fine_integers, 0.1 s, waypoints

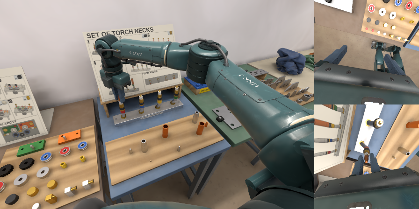R 582 -77 958, 0 0 -100, -85 -52 0, 20. L 314 364 1067, 0 0 -100, 0 -100 0, 110. Base. Head -24 41. Camera 106 -34 1315, 69 -31 -65, -41 -91 0
58207,-7680,95797,27425,-15316,44,1986,31406,36369,106690,31414,-7,-4,11000,0,0,0,-4186,7140

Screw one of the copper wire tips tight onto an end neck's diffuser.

58190,-7659,95810,30361,-8081,43,1986,31398,36373,106687,31417,-8,-10,11000,31,-52,-3,-4118,7138
